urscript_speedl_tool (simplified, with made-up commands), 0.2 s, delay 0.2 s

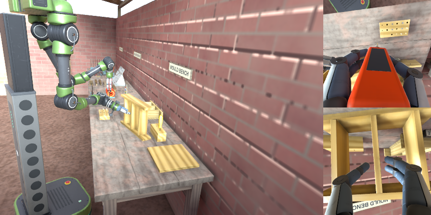R -229 570 1539, 70 50 50, -58 0 81, 34, tips 0 -26 145, 12 25 147, -12 25 146. L -420 435 1751, 0 100 0, -14 0 99, 35, tips 0 26 144, 12 -26 146, -12 -26 146. Base. Camera 745, 3 31 95, 100 -8 0

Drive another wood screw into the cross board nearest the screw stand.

right: speedl(in_tool([0.000, 0.002, 0.000, 0.00, 0.00, 0.00]), a=5)
right: rq_move(187)
right: set_thumb([0.000, 0.000, 0.000])
right: set_index([0.000, 0.000, 0.000])
right: set_middle([0.000, 0.000, 0.000])
left: speedl(in_tool([0.068, 0.151, 0.134, -0.04, -0.02, -0.31]), a=5)
left: rq_move(214)
left: set_thumb([0.000, 0.000, 0.000])
left: set_index([0.000, 0.000, 0.000])
left: set_middle([0.000, 0.000, 0.000])
set_base([0.000, 0.000, 0.00])
